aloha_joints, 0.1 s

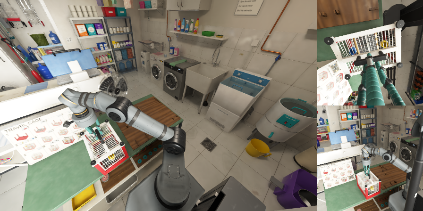R joints 45 -83 51 43 -33 103 63, 553 186 258, 1 0 -100, -84 -54 -1, 31. Torso joints 846. Base. Camera 6 117 847, 59 -47 -66, -62 -78 0
[0.784, -1.451, 0.898, 0.742, -0.573, 1.805, 1.100, 0.24, 0.846, 0.000, 0.000, 0.000]

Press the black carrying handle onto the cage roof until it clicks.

[0.770, -1.434, 0.895, 0.742, -0.576, 1.817, 1.091, 0.47, 0.846, 0.000, 0.000, 0.000]
